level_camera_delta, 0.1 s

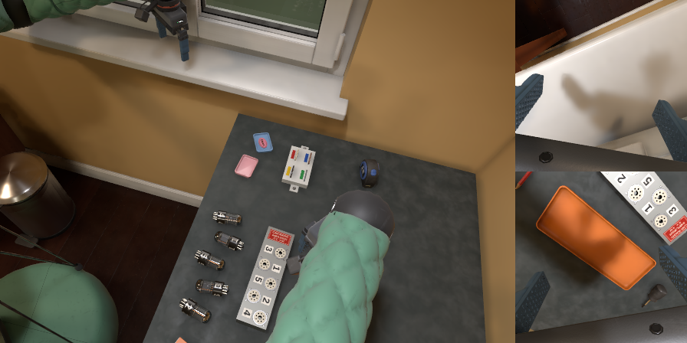R 168 658 219, 0 100 0, -61 0 79, 110. L -193 696 876, 0 100 0, -61 0 79, 110. Camera 906, 5 83 55, 100 -6 0

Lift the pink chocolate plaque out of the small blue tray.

R498502501503500500460 L508502492500501500460
